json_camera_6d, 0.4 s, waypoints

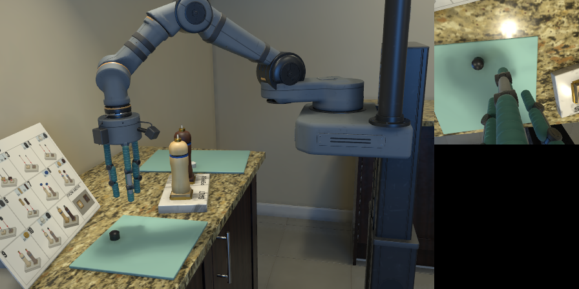R -227 120 1079, 5 96 28, -40 -23 89, 46. Base. Camera 512, -4 -96 -27
{"arm": {"position": [-0.227, 0.120, 1.079], "rotation": [-0.915, 0.159, -0.372, -0.401, -0.232, 0.886], "gripper": 0.046}, "base": [0.000, 0.000, 0.000]}

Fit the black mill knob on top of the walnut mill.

{"arm": {"position": [-0.259, 0.190, 1.050], "rotation": [-0.807, 0.191, -0.558, -0.589, -0.195, 0.784], "gripper": 0.046}, "base": [0.000, 0.000, 0.000]}
